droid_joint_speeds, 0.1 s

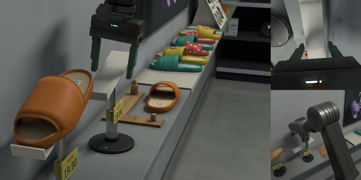R joints 31 39 71 -2 64 -80, 518 -364 188, 8 -8 -99, 75 -65 12, 73. Torso joints 431. Camera 900 554 464, -41 -86 -31, -90 43 2

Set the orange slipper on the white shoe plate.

[0.04, -0.04, -0.01, 0.01, 0.05, -0.04, 0.33, 0.000]
